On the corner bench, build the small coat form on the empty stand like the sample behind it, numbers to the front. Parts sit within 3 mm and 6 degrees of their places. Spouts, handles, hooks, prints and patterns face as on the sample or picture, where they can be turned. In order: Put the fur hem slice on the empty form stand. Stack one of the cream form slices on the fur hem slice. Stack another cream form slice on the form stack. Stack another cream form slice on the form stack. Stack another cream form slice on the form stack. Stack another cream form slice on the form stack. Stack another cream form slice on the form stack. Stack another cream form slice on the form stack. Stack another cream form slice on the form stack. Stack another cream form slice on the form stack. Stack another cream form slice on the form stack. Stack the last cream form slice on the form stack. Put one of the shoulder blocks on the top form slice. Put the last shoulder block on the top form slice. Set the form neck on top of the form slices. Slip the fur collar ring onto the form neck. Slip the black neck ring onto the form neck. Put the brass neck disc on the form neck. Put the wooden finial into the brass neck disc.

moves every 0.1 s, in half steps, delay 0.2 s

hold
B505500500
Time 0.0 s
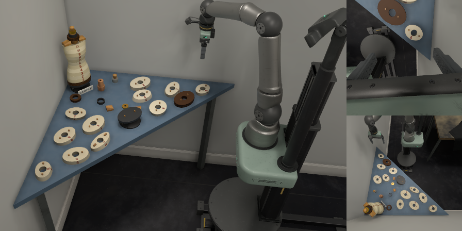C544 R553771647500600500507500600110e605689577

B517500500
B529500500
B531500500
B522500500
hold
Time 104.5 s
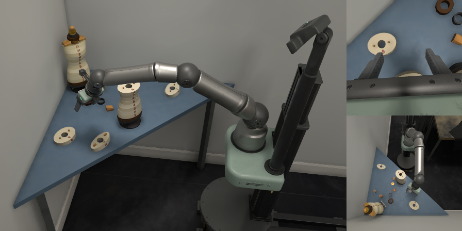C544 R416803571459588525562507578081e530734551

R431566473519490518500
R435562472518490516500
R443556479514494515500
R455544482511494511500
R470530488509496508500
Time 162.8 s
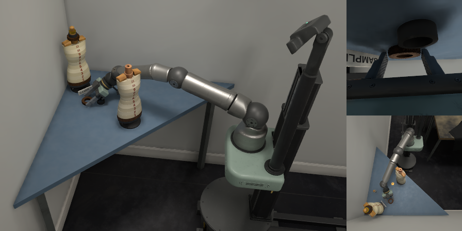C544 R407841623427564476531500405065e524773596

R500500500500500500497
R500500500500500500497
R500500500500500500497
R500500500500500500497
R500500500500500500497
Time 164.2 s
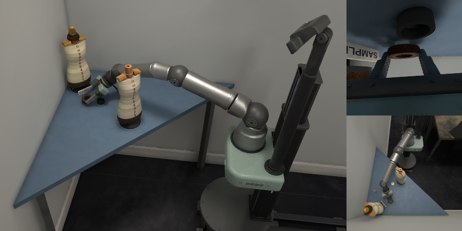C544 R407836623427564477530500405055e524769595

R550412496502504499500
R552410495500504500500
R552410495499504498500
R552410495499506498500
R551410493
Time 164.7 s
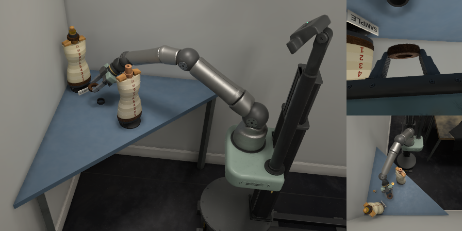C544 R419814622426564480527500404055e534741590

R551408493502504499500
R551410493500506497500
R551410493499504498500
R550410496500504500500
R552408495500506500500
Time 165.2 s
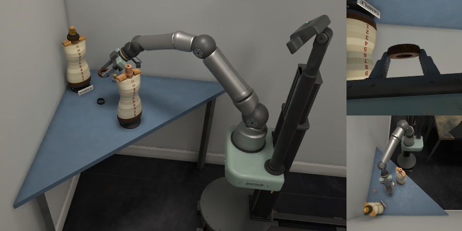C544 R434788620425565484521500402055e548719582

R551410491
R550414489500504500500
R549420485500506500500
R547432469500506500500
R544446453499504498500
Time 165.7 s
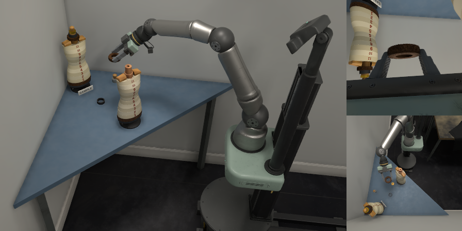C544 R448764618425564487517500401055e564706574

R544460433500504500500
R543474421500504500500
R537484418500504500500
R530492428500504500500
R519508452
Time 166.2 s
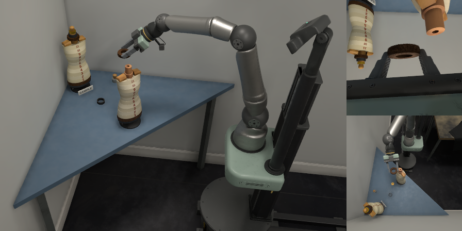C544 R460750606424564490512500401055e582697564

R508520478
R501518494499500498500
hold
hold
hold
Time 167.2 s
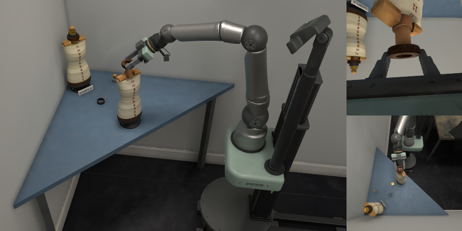C544 R465755592424564492510500401055e590694561

hold
hold
R500514500
R500528500
R500532500
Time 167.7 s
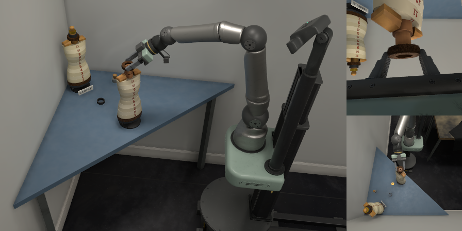C544 R465757592424564492510500401055e589695561

R502530499
R500518500
R500506500
hold
hold
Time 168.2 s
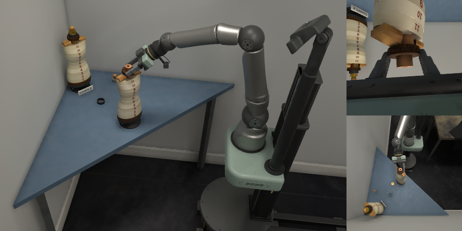C544 R465764592424564492510500401055e587695561

R500500500500500500518
hold
hold
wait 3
R500478500
R498456501
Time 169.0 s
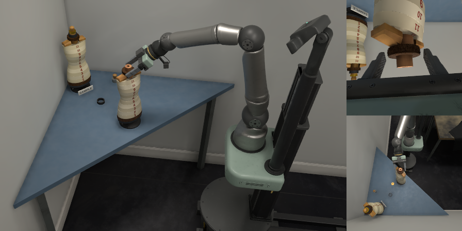C544 R465764592424564492510500401073e587695561

R496450505504496499500
R492454516512490499500
R483464536522480498500
R473476554534468499500
R468484563539462498500
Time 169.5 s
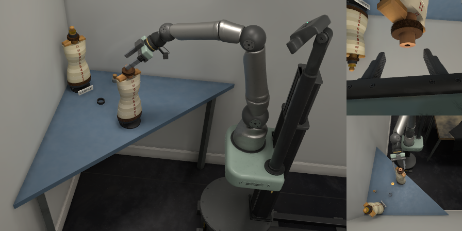C544 R464753595425565492516506401073e589695561

R468482566542460498497
R466482567542458498500
R466484564539458498497
R468490560540458499500
R469496555540456499497
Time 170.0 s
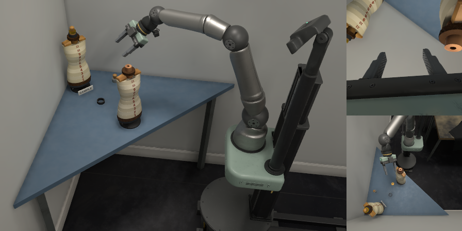C544 R455748612430571490550539423067e574700568

R470508546537456499500
R472522539537456499497
R475534527536454500500
R476546518536454500497
R477560510536454500500
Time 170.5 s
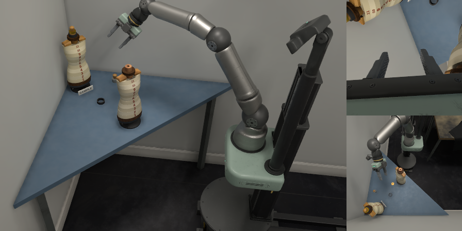C544 R447750625436576488575559469061e560710579

R478566502536454500500
R480572500534452501500
R480576498533452500500
R480576498533452500500
R481574495531450501500
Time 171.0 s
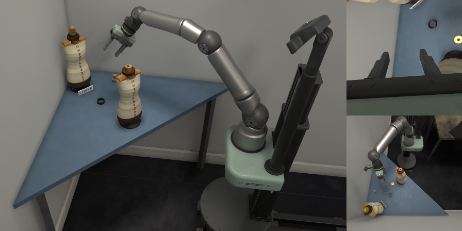C544 R441768627442580486576560525058e552718585

R482576499531450501500
R480576498531450501500e470536511
R481576495530450502500e469538512
R481576495527450502500e471542515
R482576499527448502500
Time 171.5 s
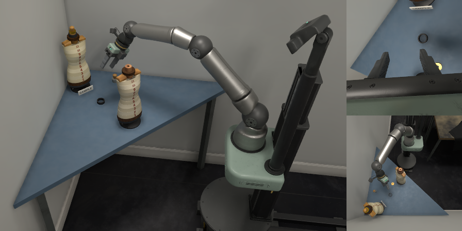C544 R436789626448584484551545573058e544727590

R480576498527448502500
R480574498527448502500
R480574498525448503500
R480576498525446503500
R482574496524448504500
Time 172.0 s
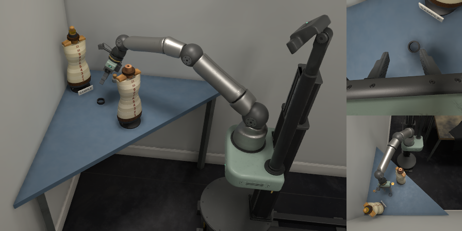C544 R430810625455588482506523597058e536740594

R482570496521450504500
R483564498520454502500
R488550497514464502500
R492532496510476503500
R496516501504488502500
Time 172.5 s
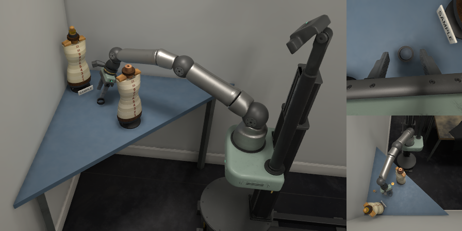C544 R425830625462590480460503592058e529758598

hold
hold
hold
R500518500
R499538498
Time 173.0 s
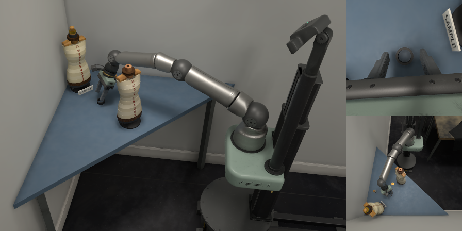C544 R425833625463591480453500588058e527764598

R499544498
R500536500
R500522500
hold
hold
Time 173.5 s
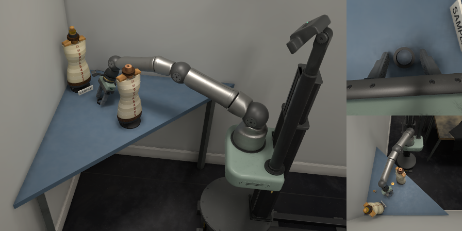C544 R425841624463591480453500588058e526768599

hold
R500500500502500499497
hold
R500500500500500500497
hold
R500500500500500500497
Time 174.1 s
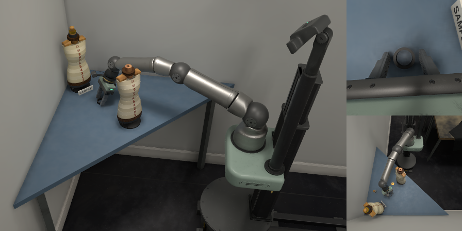C544 R424842624463591480453500588055e526768598

hold
R500500500500500500497
hold
R500500500500500500497
hold
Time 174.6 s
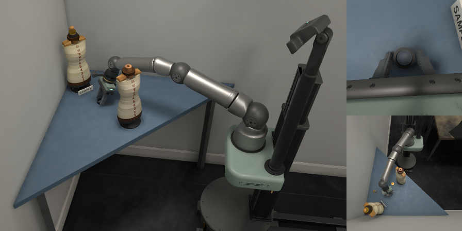C544 R424842624463591480453500588046e526768599

R500500500500500500497
hold
R500500500500500500497
hold
R500500500500500500497
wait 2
R502480499
R503458498
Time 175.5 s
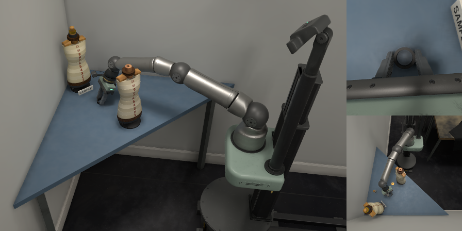C544 R424842624463591480453500588040e526768599

R511438491500502500500
R521428484500504500500
R527414479500506500500
R530408477500506500500
R530408477500504500500
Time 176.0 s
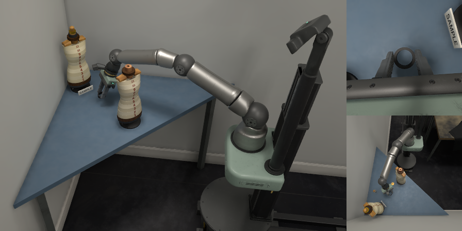C544 R428827622462591481455500589040e529756597

R532406475500504500500
R532406475499506498500
R532408475499506498500
R530410477500506500497
R530406477500504500500
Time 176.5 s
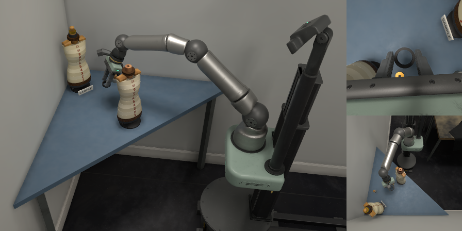C544 R436801615461591483460500592040e540733591

R530406477500504497500
R530408477500506497500
R530408474500506500500
R532408475500506500500
R533410477500504500500
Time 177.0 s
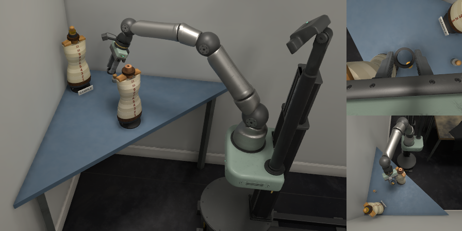C544 R445775608461591485465500594039e550718583

R535414473500504500500
R546430464500506500500
R556448454499506498500
R560466453499504498500
R555484457500504500500
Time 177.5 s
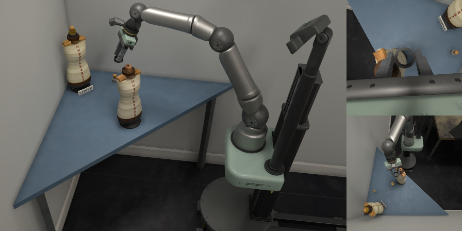C544 R456753600460591488470500595039e562707576

R535506470
R515518486
R503516498
hold
hold
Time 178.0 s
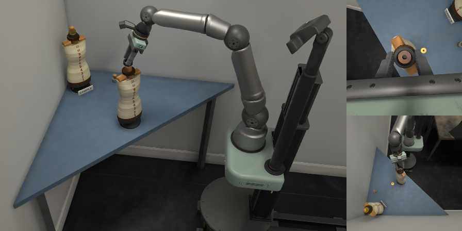C544 R466752592459591488472500596039e575700569

hold
R500510500502500496500
R498518501502500493500
R498520501
R500514500
R502508499
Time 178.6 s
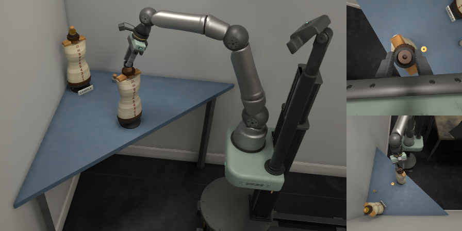C544 R466754592462592489472500596039e574700569

hold
hold
hold
R500514500
R500524500
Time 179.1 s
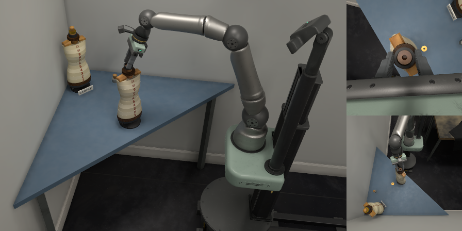C544 R466756592462592489472500596039e574700569

R500518500
hold
hold
hold
R500500500500500500517
hold
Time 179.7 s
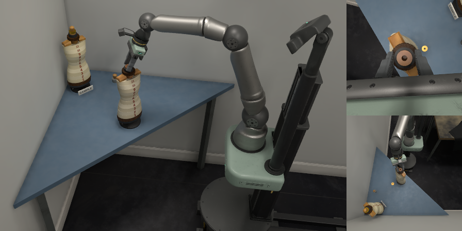C544 R466760592462592489472500596039e574700569

hold
hold
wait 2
R500478500
R500460500
R505462509502492496500
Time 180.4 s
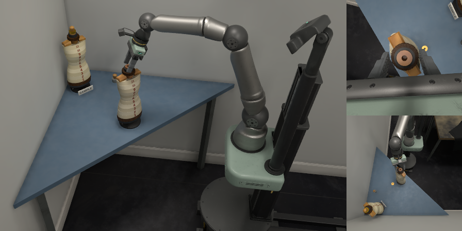C544 R466760592462592489472500596056e574700569

R507476522504482495500
R514496540505466494500
R522512554508454491500
R524520563508450491500
R522522561507448492497
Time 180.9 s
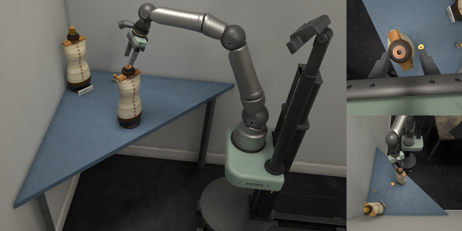C544 R468752597467593487458498591056e571702572

R519528556505452494500
R512536549502458493497
R506546541502464496500
R500558533500470497500
R496566524500478497500e475524517
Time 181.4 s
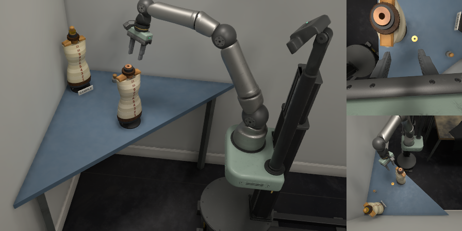C544 R473760612482596480422498563052e564708583

R489578516500484497497
R483588508500492500500
R480594503500498500500
R478598497
R476600496
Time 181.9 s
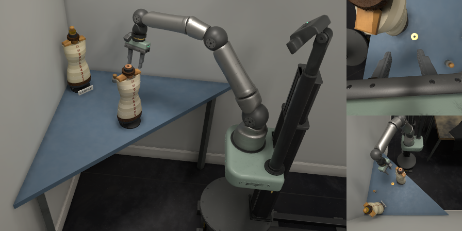C544 R471780619488597477412500547049e557715589

R475600497
R475600497
R476600498
R476600498
R478592497
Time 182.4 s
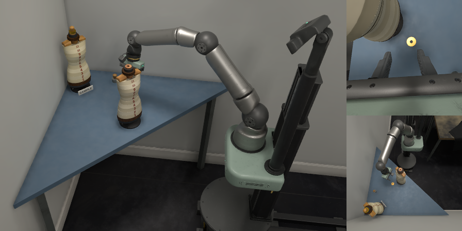C544 R464807618488597477411500546049e549724593

R480582498
R486564498
R489544499
R494520499
hold
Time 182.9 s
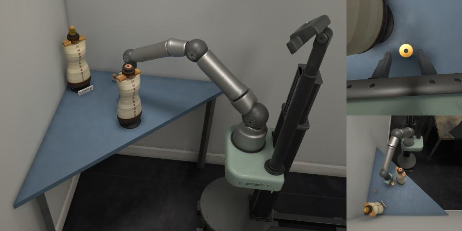C544 R459831617489597477411501546049e540736596

hold
hold
R500518500
R500538500
R500544500
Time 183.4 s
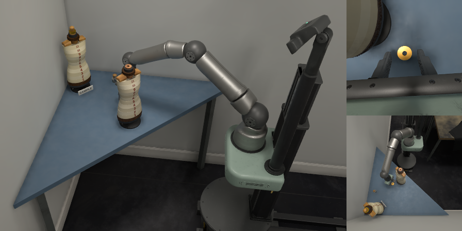C544 R458834617488597477411500547049e539738597

R500534500
R500520500
R500508500
hold
hold
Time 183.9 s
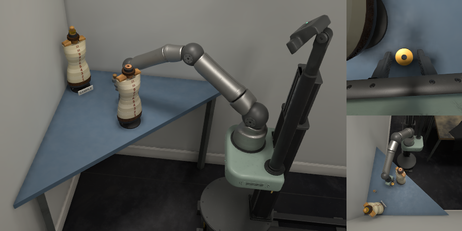C544 R458843617488597477411500547049e537742598

R500500500500500500497
hold
R500500500500500500497
R500500500500500500497
R500500500500500500497
R500500500500500500497
